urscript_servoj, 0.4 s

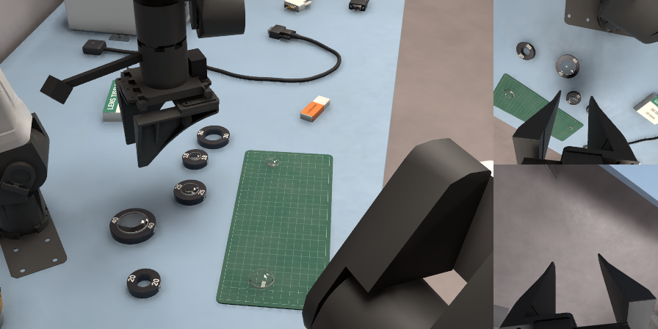R joints 0 24 76 79 89 1, 396 -294 116, 0 2 -100, 1 100 2, 75. L joints 16 -14 120 75 90 14, 211 245 108, -2 0 -100, 4 100 0, 50. Camera 30 -460 626, 34 72 -61, 90 -44 -2
servoj([0.0063, 0.4205, 1.3333, 1.3852, 1.5515, 0.0157]) # right
rq_move(0) # right
servoj([0.2782, -0.2480, 2.0983, 1.3091, 1.5666, 0.2384]) # left
rq_move(85) # left

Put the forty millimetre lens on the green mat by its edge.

servoj([0.4415, -0.2803, 2.3370, 1.1014, 1.5776, 0.4024]) # left
